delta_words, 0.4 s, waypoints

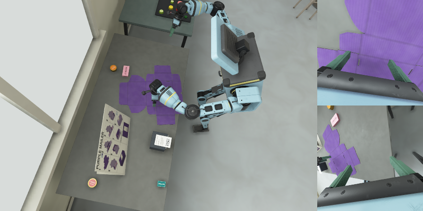R 224 1283 1219, -30 86 -41, 13 46 88, 110. L 91 1404 651, 0 100 -1, -3 1 100, 110. Base. Camera 1464, 8 92 39, 100 -9 0

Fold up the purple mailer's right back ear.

R left 48 down 82 near 116 tipnear 1 ccw 7 tipright 10 L down 1 B500500500
